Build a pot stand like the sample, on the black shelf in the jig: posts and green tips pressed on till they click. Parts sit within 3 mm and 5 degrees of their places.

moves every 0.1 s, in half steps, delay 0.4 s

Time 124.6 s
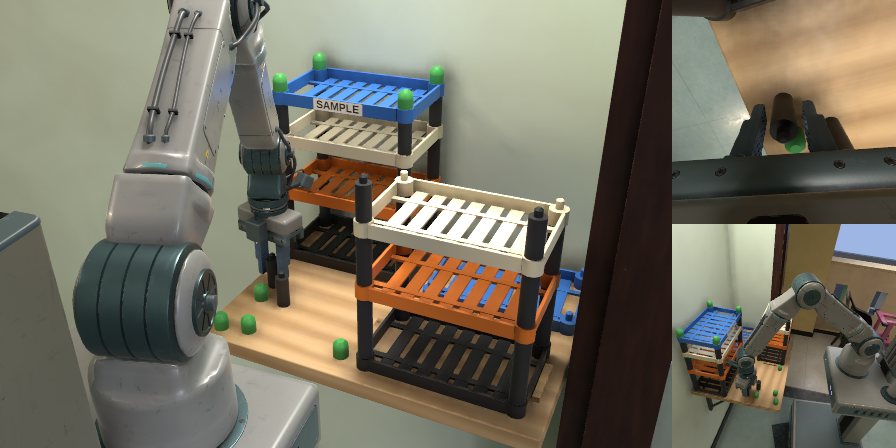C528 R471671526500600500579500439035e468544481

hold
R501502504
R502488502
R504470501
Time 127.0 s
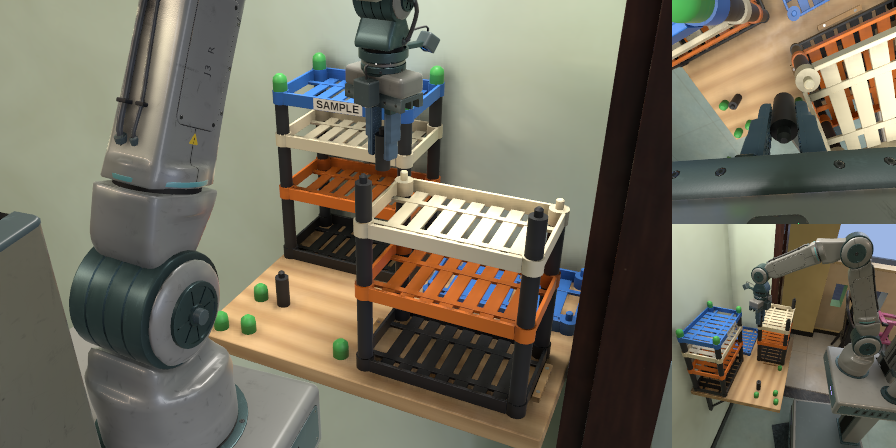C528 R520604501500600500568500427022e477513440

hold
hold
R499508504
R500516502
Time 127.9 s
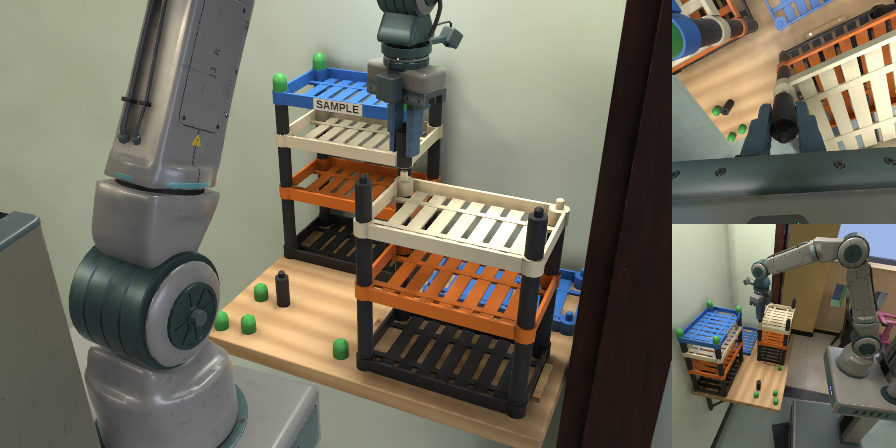C528 R526603499500600500568500426022e480514440

R504524503
R504528503
R504534503
hold
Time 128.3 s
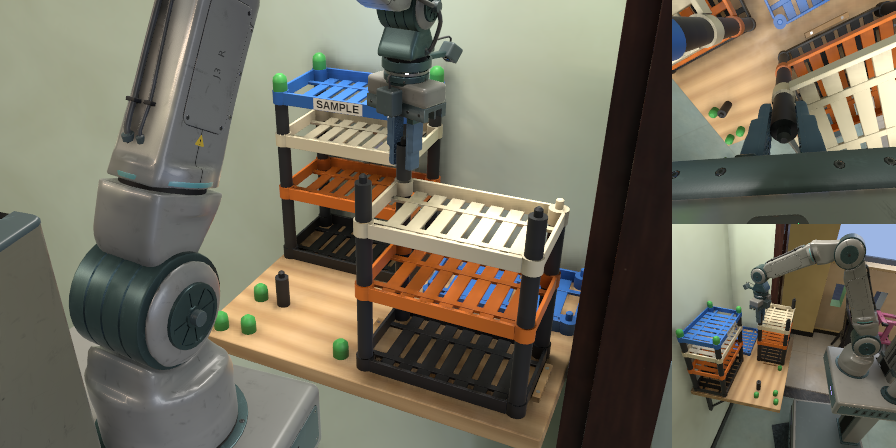C528 R526608499500600499568500426022e481515442

R501530504
R501514504
R502500502
R502496502
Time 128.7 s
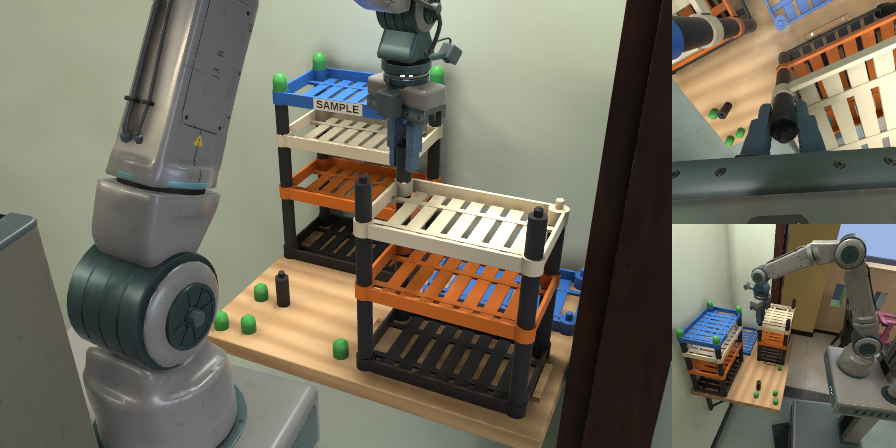C528 R526608499500600500568500426022e482515443

hold
hold
hold
R504502503
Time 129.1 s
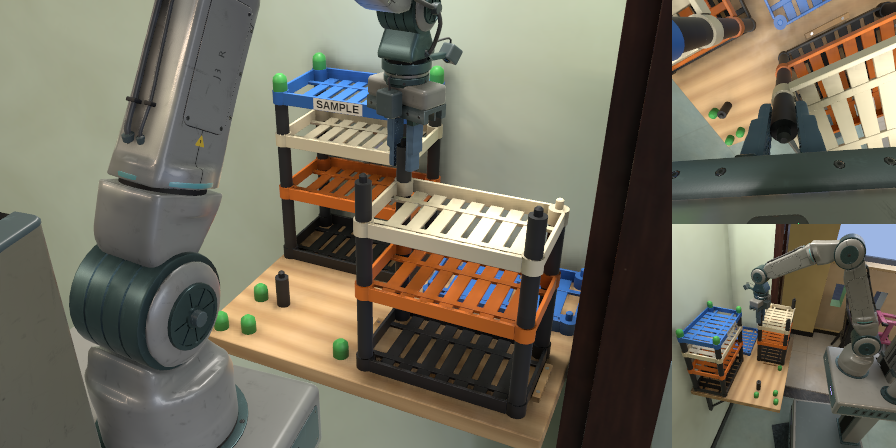C528 R526608499500600499568500426022e481515442

R504506503498500500513
R504506503
hold
hold
R501500504
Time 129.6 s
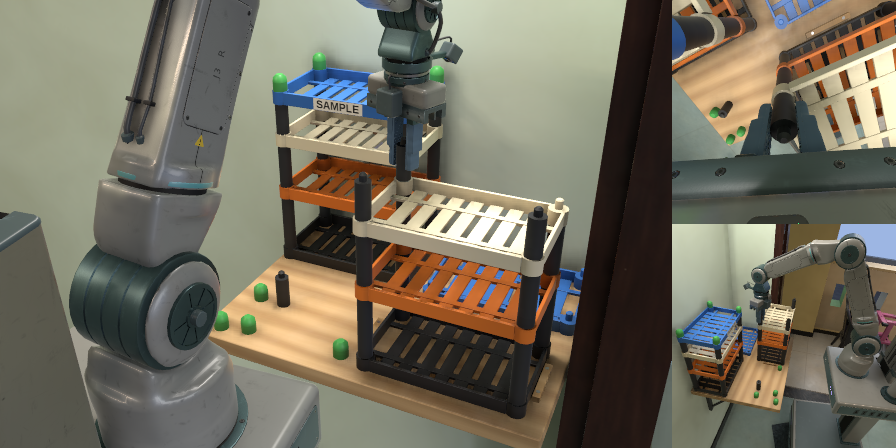C528 R526608499499600500568500426022e481515442

R503486505
R503470505
R501452504
R497442504
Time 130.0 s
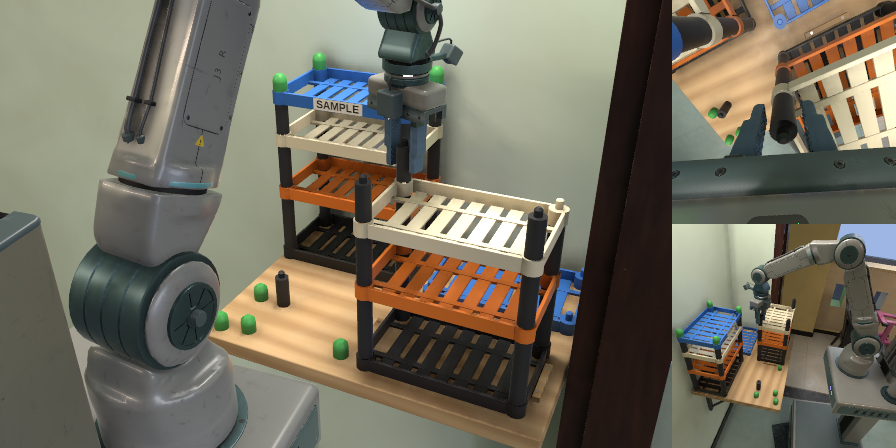C528 R526609499499600499568500426035e482515442

R484450501500502498500
R467470501500504498500
R445498501502508498500
R430524505502514498500
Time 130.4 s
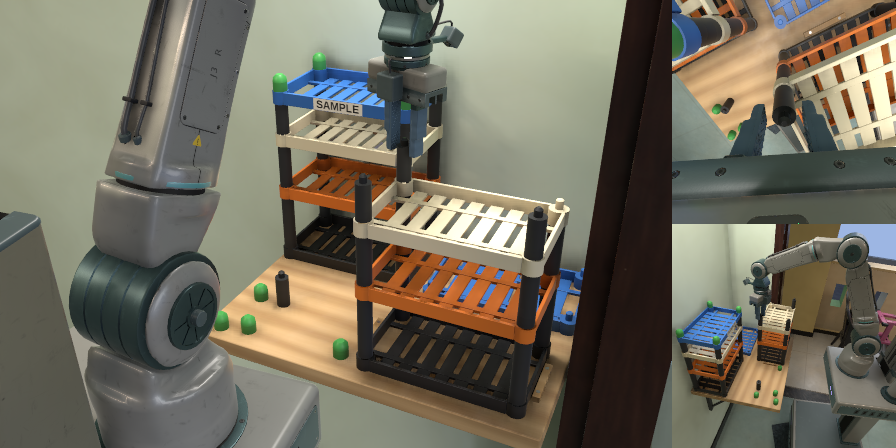C528 R526601499499600499568500426035e480514441

R420548505503518496500
R418566509503522494500
R421576512503522494500
R427582515503522494500
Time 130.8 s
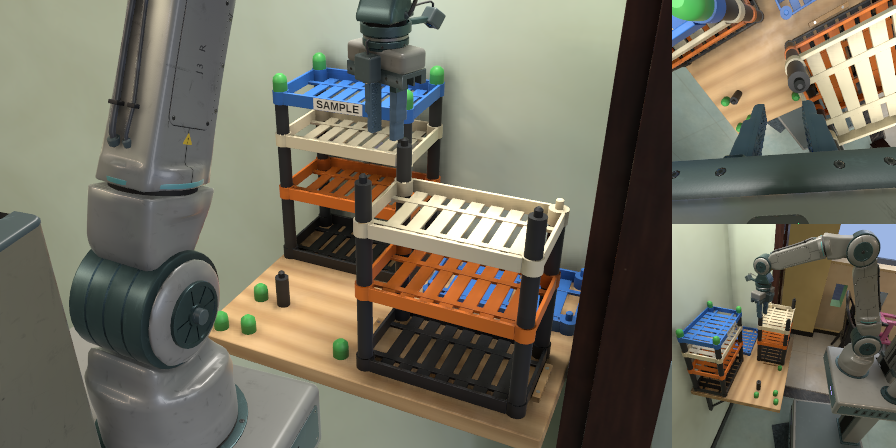C528 R517596499501600501564500423035e475511436

R432588518503522494500
R436590520505522495500
R442592521505522493500
R446594524503522492500
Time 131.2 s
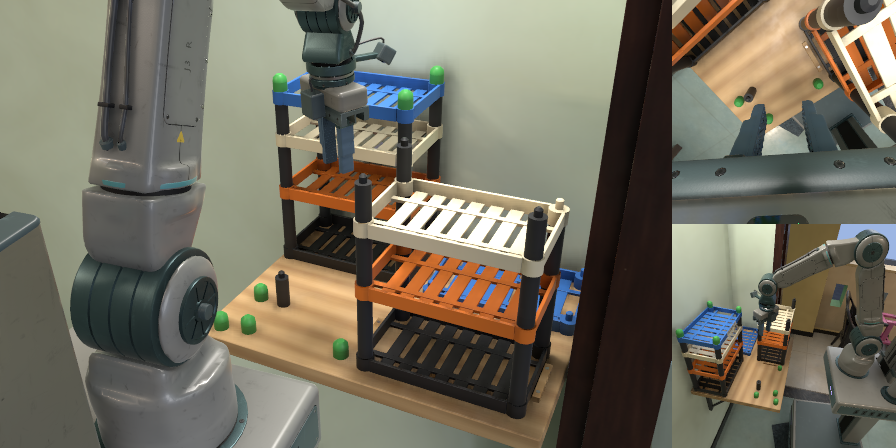C528 R499610500505600502552499414035e470510435

R449596526503522492500
R455598527503520492500
R462592524501516492500
R470582524501512494500
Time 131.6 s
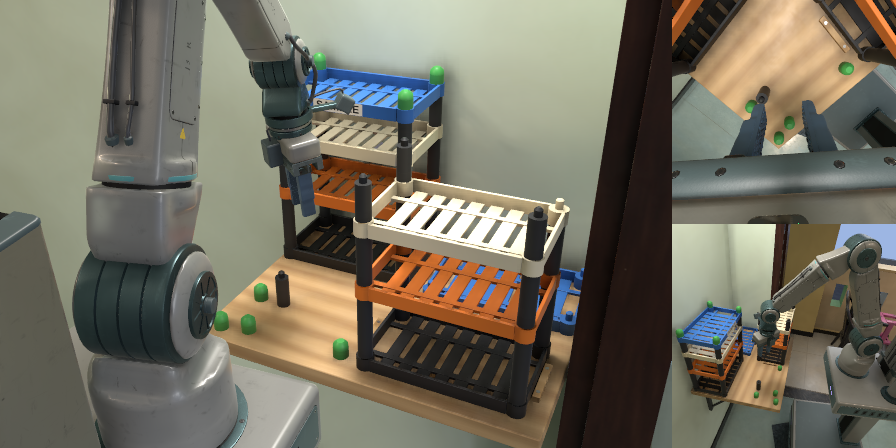C528 R485632504511599504535500406035e465515448

R481564519
R490544515502502500500
R496524510
R501510506500500500500
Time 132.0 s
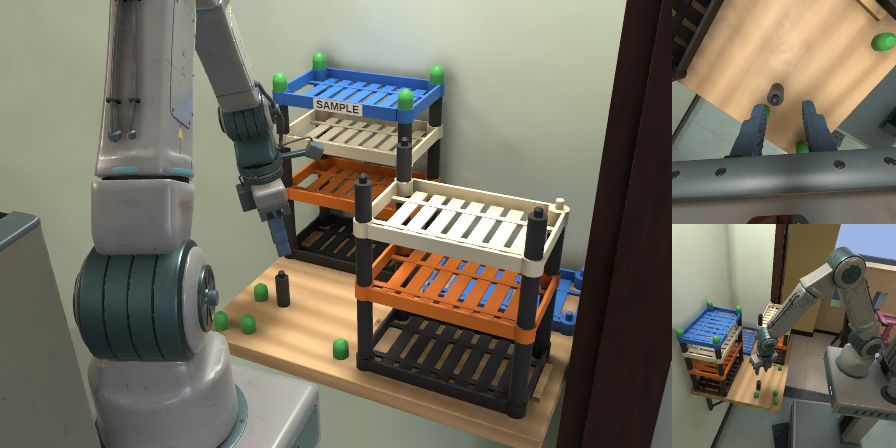C528 R476649508516599503524499403035e460522460

hold
R502502502
R502504502
R503518505
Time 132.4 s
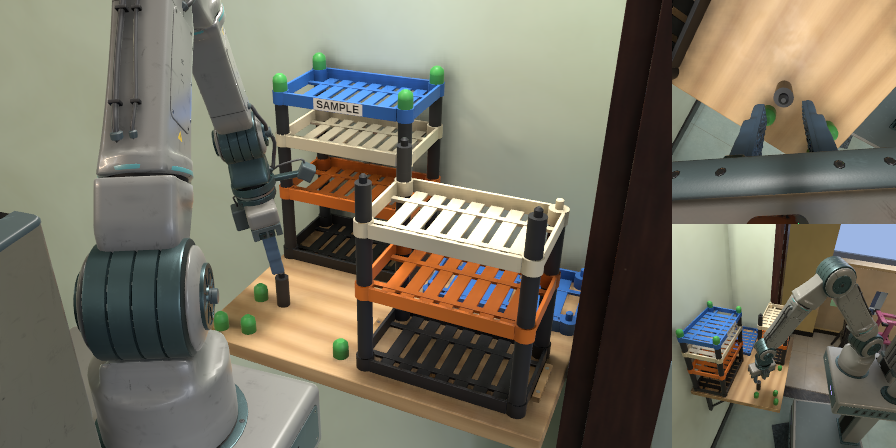C528 R474657510517599504522500402035e457528468

R507534505
R511550506
R512558504
R512554504
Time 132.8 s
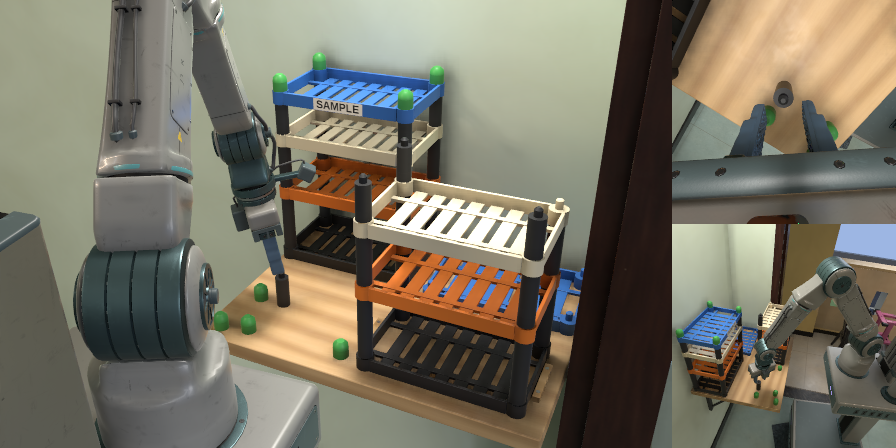C528 R474657510517599504522500402035e457528468

R507540505
R505524505
hold
R501506504
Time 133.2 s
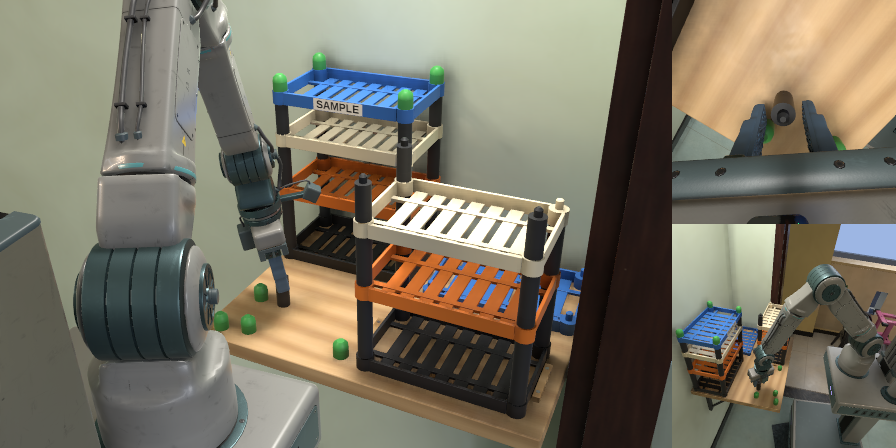C528 R476667511517599504522500402035e457534474

R501504504500500500465
hold
hold
hold
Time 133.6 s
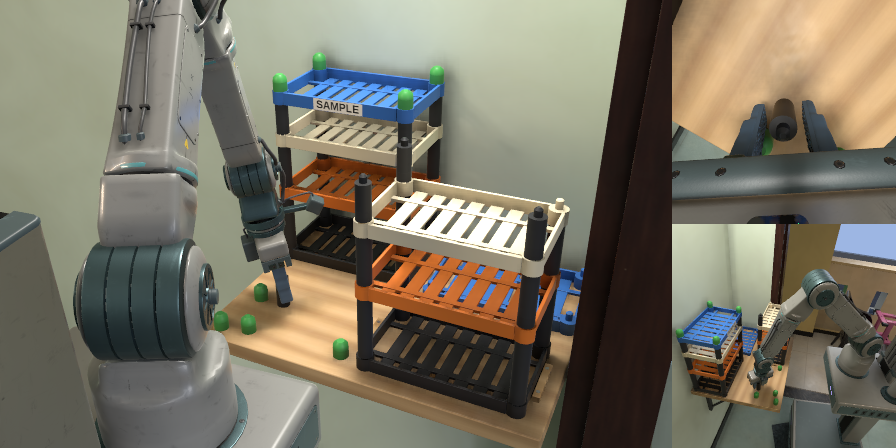C528 R477671511517599504522500402035e458538477

R502500502
R502486502
R502470502
R504446501
R506424499
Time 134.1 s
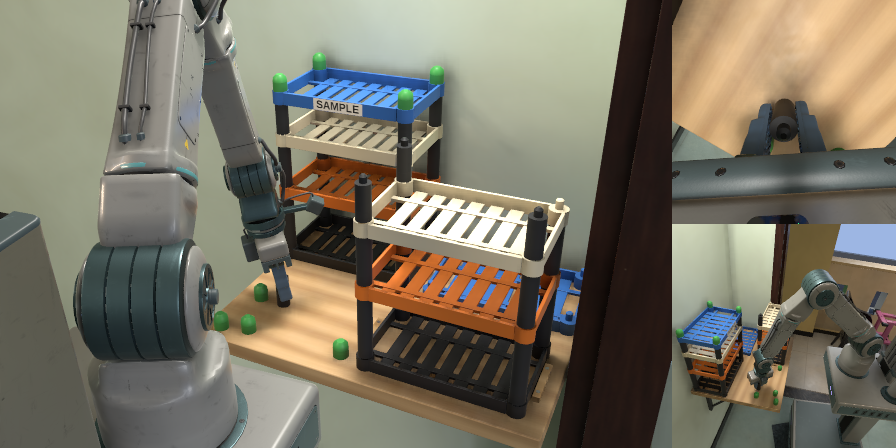C528 R477671511517599504522500402022e458538477

R515408494498502500500
R522400491
R530398487500504500500
R538400480500508500500
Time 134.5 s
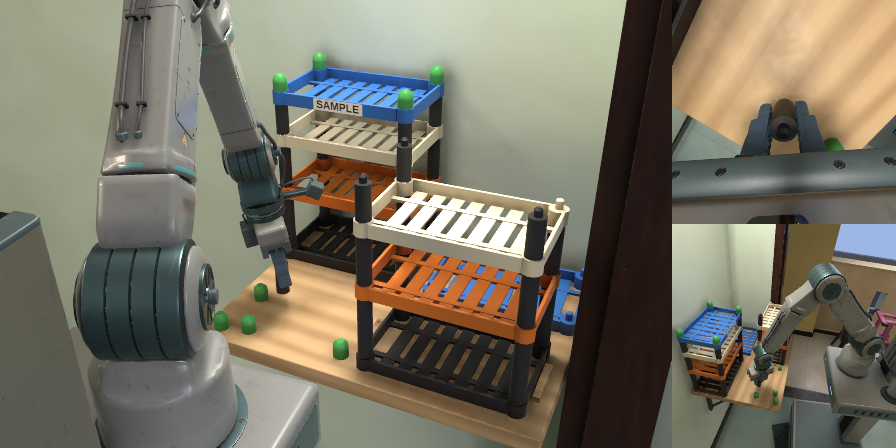C528 R477662511517599504522500402022e458533473

R547406475498510500500
R555410474498508498500
R563416472500510498500
R568420468500510500500
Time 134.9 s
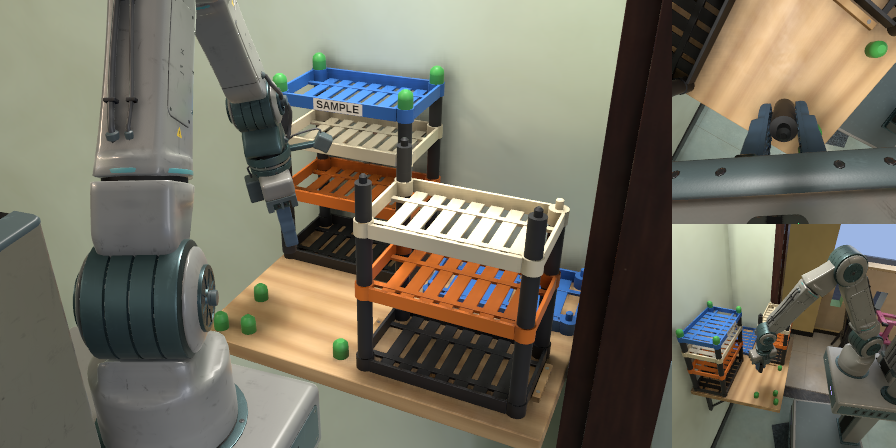C528 R482641507517599504520501402022e460520458

R576426468498510500500
R580432468498510500500
R584440467498510500500
R589444466500510500500
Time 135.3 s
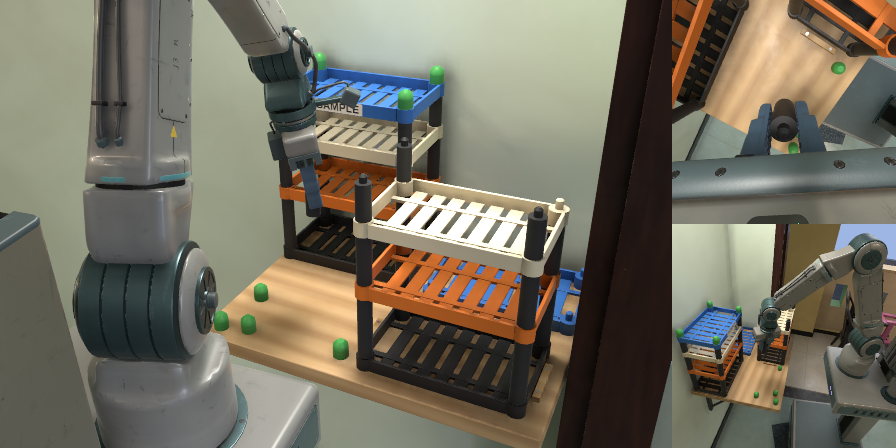C528 R494621501517598503513501401022e462512443

R593450464500510500500
R595456465500510500500
R598462467498510500500
R602466468498510500500
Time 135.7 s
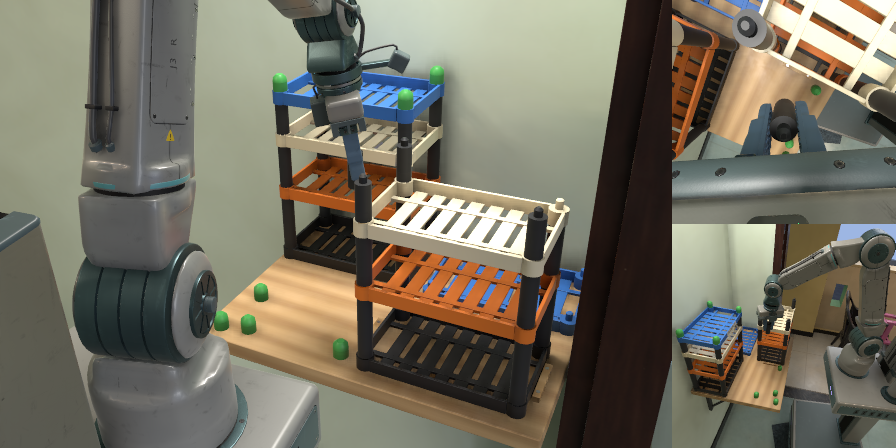C528 R511607493517599501505500400022e465508434

R604472468500510498500
R606478468500510498500
R608484471500510500500
R610492473500510500500
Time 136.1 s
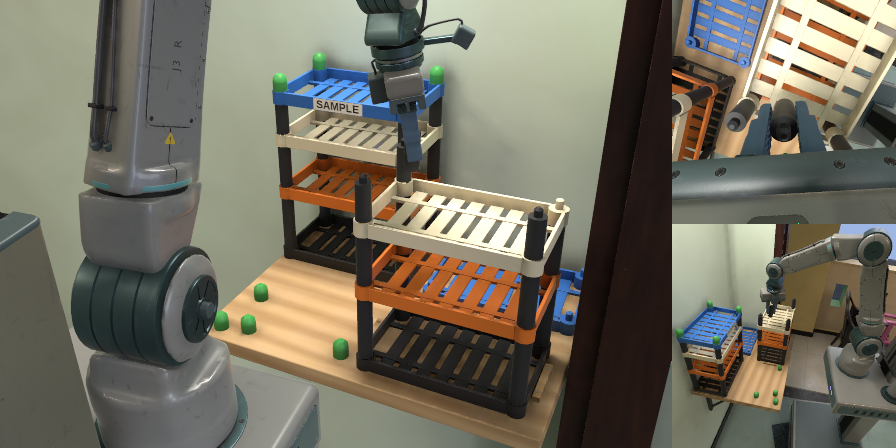C528 R531597485517599500498500400022e469508431

R610502473500508500500
R607510475500506498500
R594522483
R573532489
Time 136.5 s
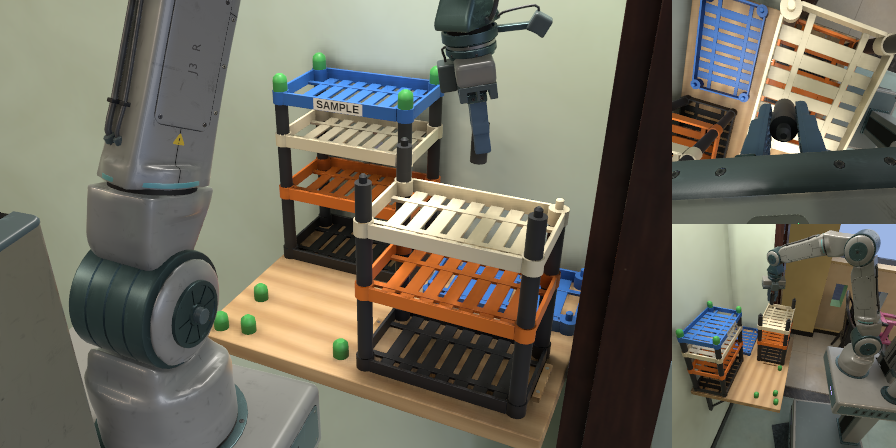C528 R553593478517599499491500400022e477511435

R543536495
R520534499
R508520501
hold
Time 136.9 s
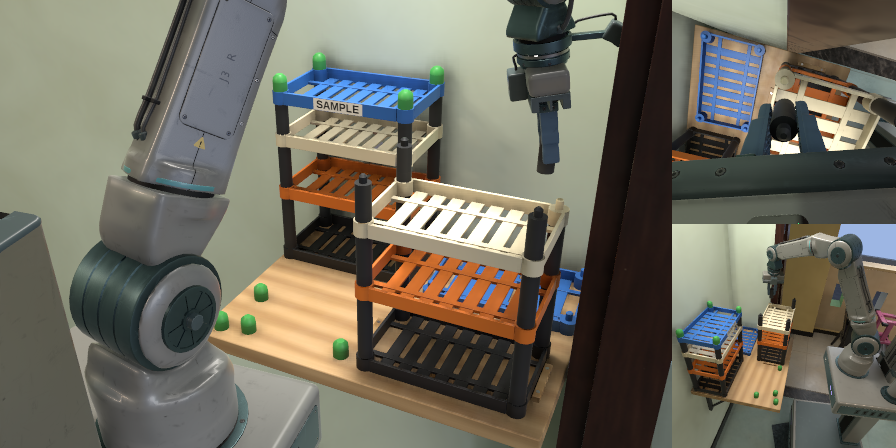C528 R574596473517599498487500401022e490517441

hold
hold
hold
hold
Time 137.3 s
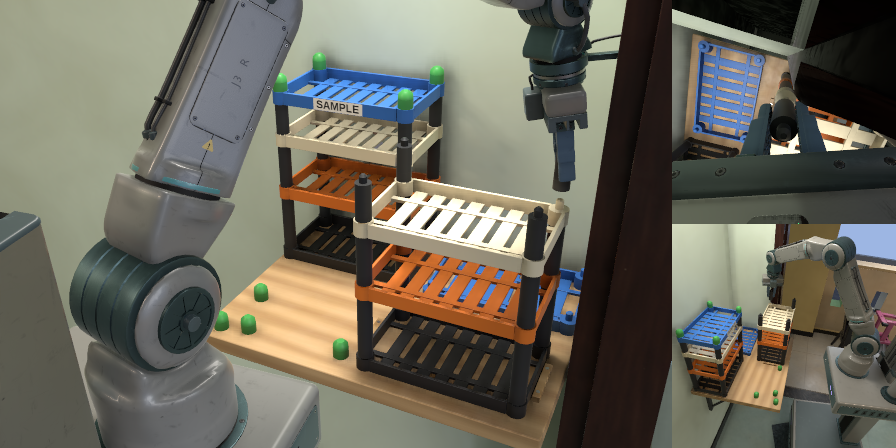C528 R577601472518598498487500401022e494521443

R504502503
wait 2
R506510503
R506518503
R506524503
R504524503
R502524500
R504526503
R504526503
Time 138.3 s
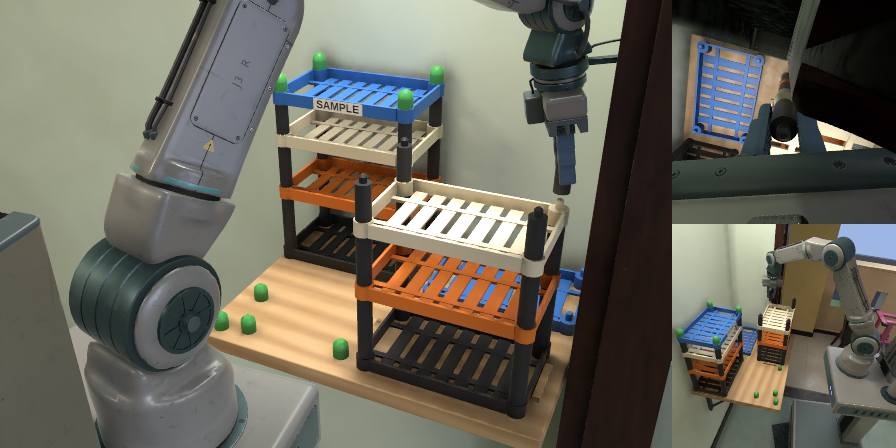C528 R578603472517598498487500401022e495521444

R504526503
R504526503
R504530503
R504532503
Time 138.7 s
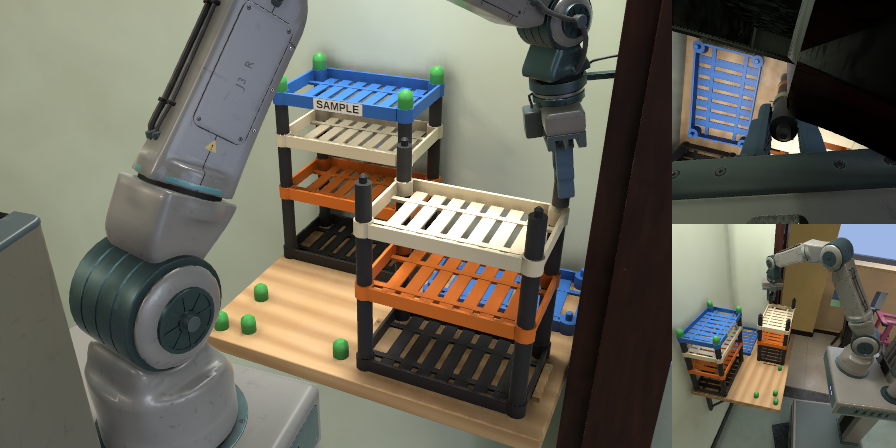C528 R578608472518598498487500401022e496522445

R504530503
R504514503498500502500
R502498502
R502494502
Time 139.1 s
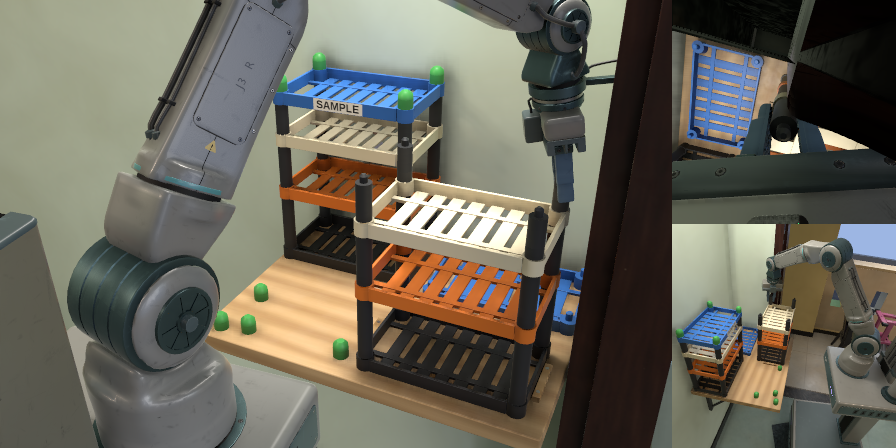C528 R578609472518598498487501401022e496522445

hold
hold
R504500503
hold
hold
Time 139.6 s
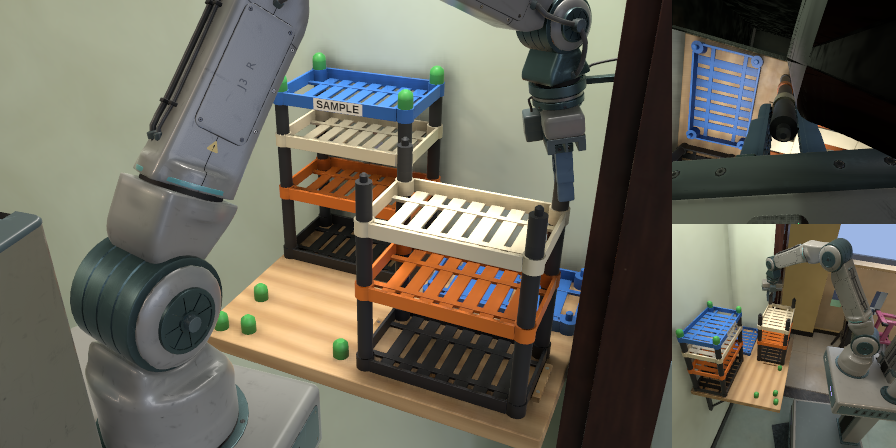C528 R578608472518598498487500401022e496522445

R504504503
R504508501500500502513
hold
R502504502
hold
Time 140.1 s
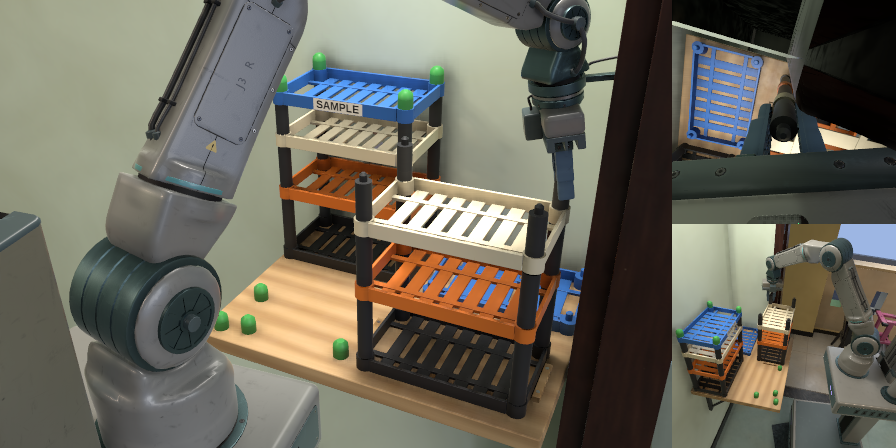C528 R578608472518598498487500401022e496522445

R503500505
R502488502
R498472502
R493452503
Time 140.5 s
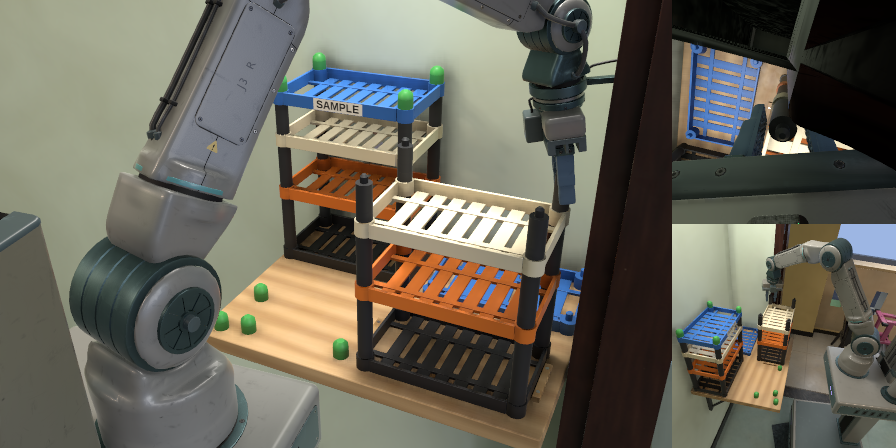C528 R578609472517598498488500401035e496522445

R493440507500502502486
R491442517
R490458527498504502500
R487484541495508503500
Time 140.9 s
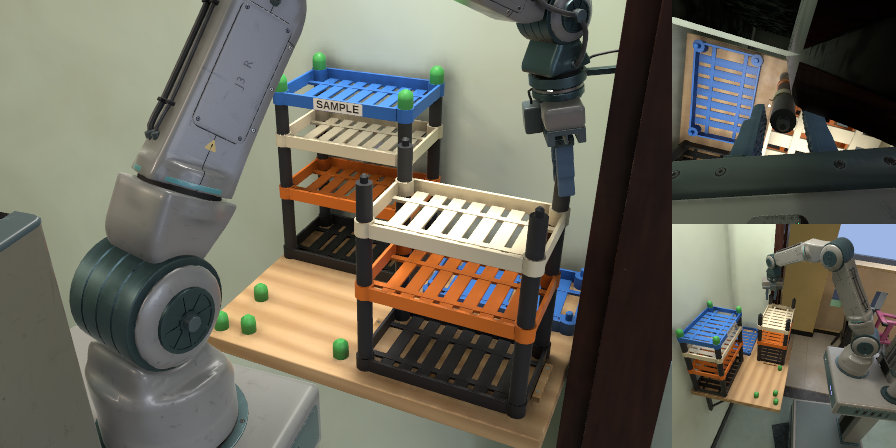C528 R577604472517598498487500401035e495522444

R490510551495510505500
R491544557495512507500
R490568561494516509500
R489586559494518509500
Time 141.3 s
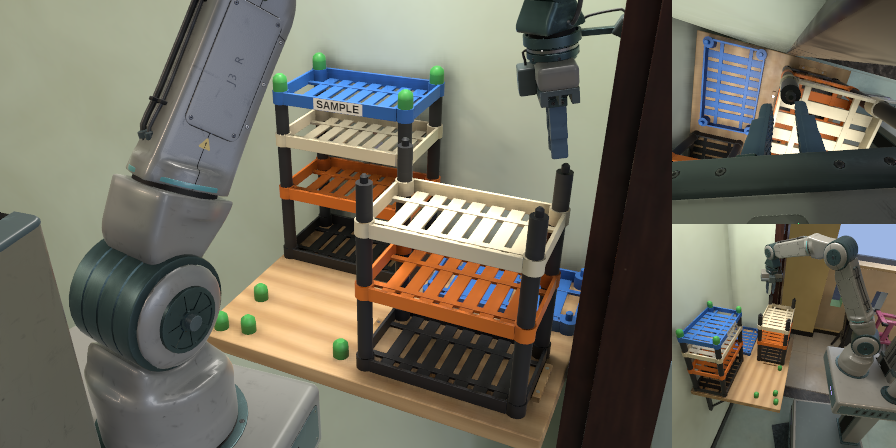C528 R574593476516599497485499401021e492520443

R491594553494518509500
R492598547494518511500
R493600543494516513500
R494602539494516511500
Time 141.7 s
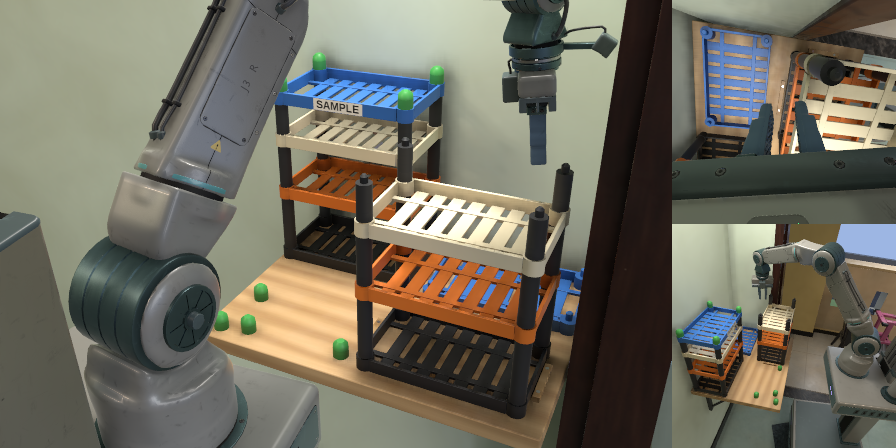C528 R571606489509599490474493404021e496529455

R495600534496516512500
R495594530498514510500
R498584524499510506500
R499564516
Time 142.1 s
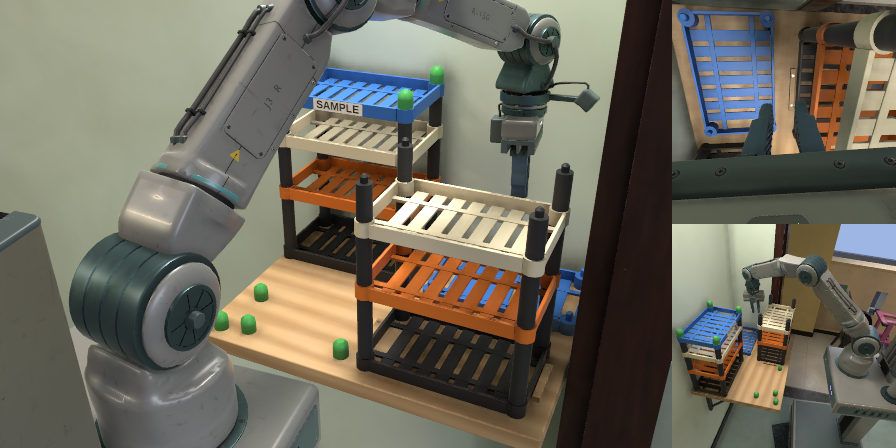C528 R569624496500599486464487407021e501539463

R501542508500502502500
R501522504
hold
hold
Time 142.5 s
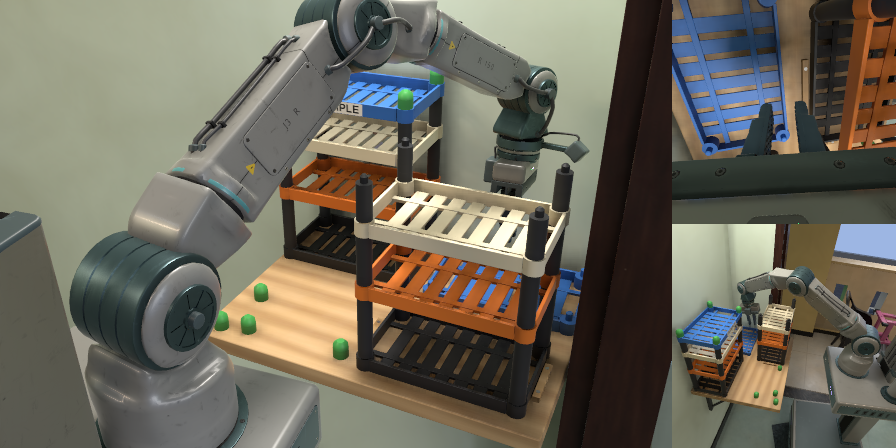C528 R567644502493599484457483411021e507554471

R505502505
R506506503
R504516501
R502528500
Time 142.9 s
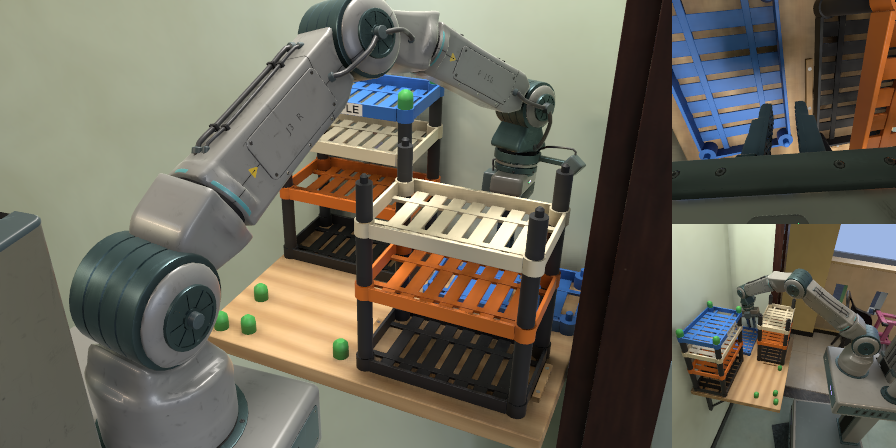C528 R566646502492598484457483412021e508555471

R502546498
R501560494e499472484
R499568492498498500500e500478486
R499568492
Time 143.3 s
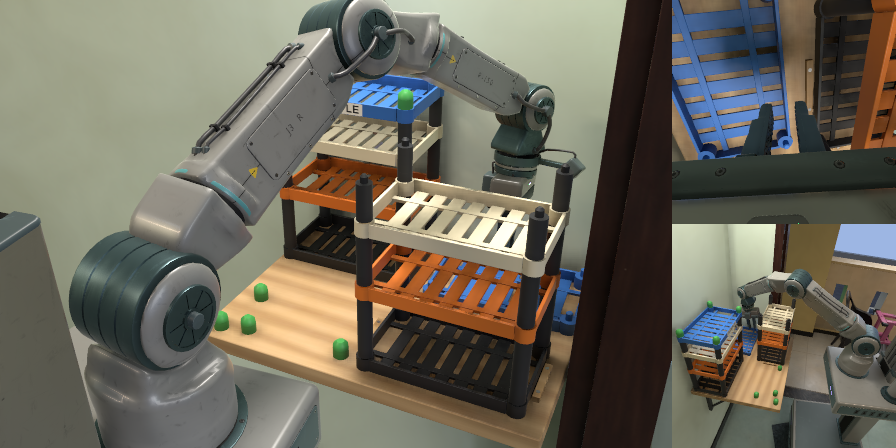C528 R566648501492598485457483412021e508556471

R499568494
R499564494
R501552496
R502536500
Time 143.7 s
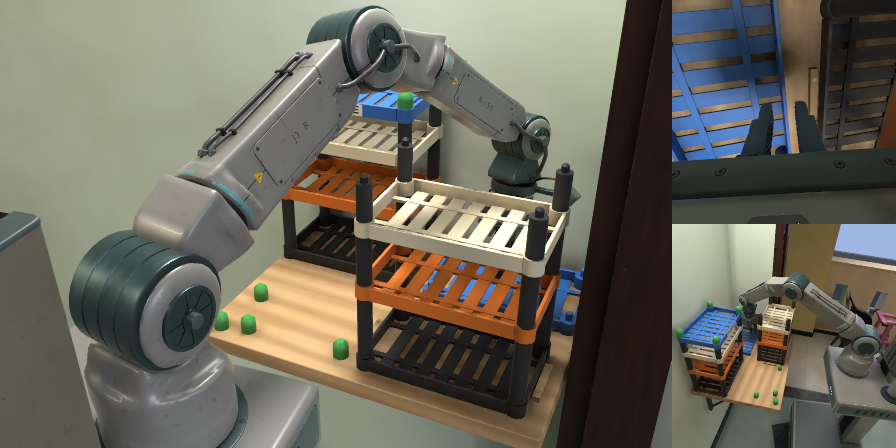C528 R566660499492598484458482411021e510560472

R504520503
R504510503
hold
hold
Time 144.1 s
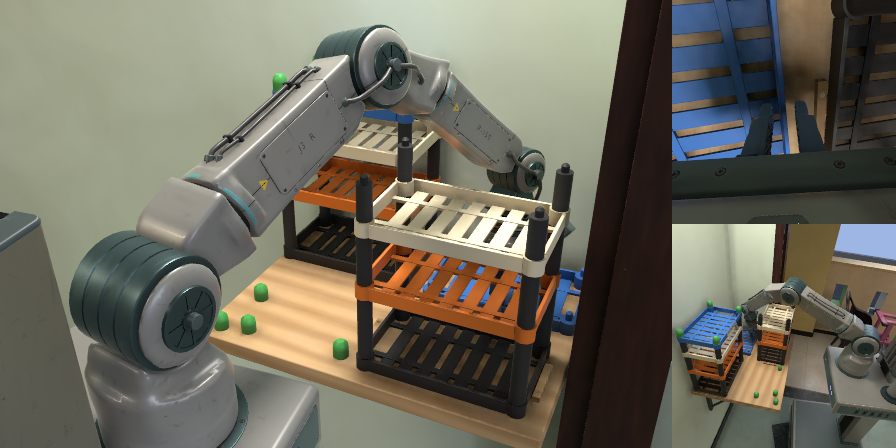C528 R565672497492598484458482411021e512565474

R505504505500500500479
hold
hold
R504502503
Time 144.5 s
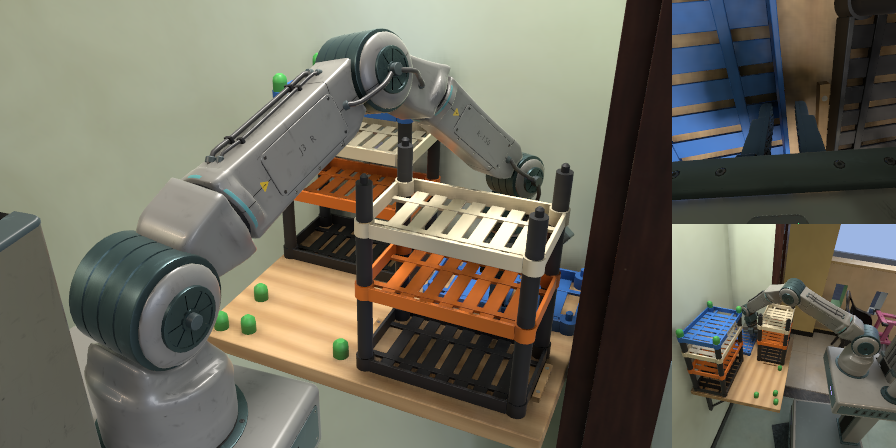C528 R565674497492598484458482411021e512567474

R504500503500500500500
R505488505
R505474507
R506458511
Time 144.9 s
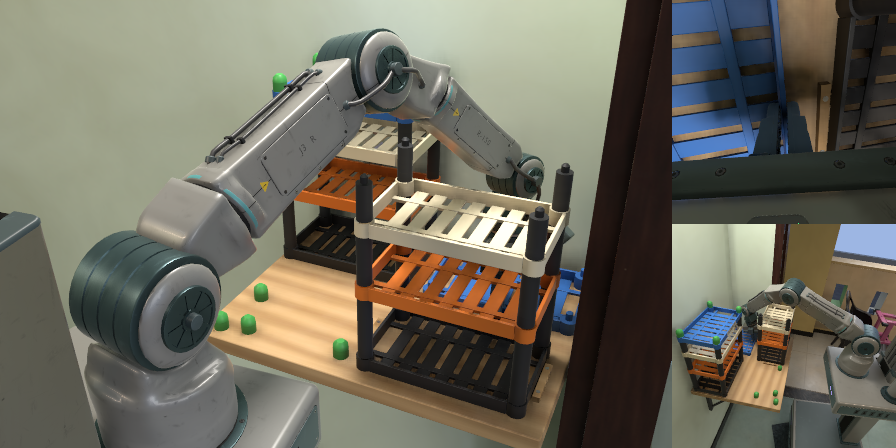C528 R565674497493598484458483411006e512567474

R508448513
R510430516
R510412516
R510398516504502499500
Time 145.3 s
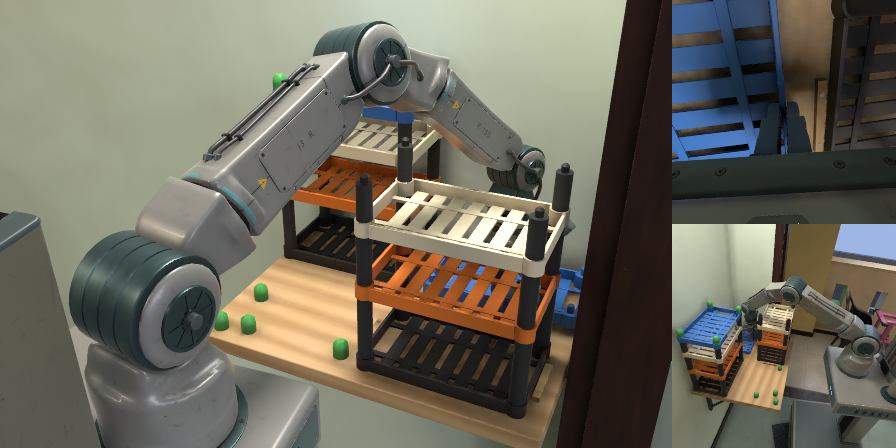C528 R565669498493599485457483411005e512564473

R508392513
R505388509506502499500
R501388504506500499500
R496390497506500499500
